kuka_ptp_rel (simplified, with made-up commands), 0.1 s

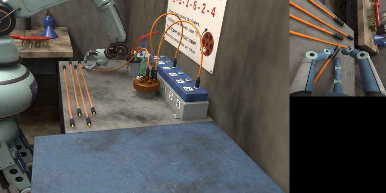R joints -14 59 89 44 73 -96, 367 272 28, -62 54 -57, 35 84 41, 24, tips 0 -20 147, 17 10 146, -17 10 147. Torso joints 322. Base. Camera 192 -1217 552, 30 86 -42, 95 -29 8

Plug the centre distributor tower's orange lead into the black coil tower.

PTP_REL {A1 -0.06, A2 0.49, A3 -0.25, A4 0.08, A5 -0.19, A6 -0.13}
GRIP(24.6)
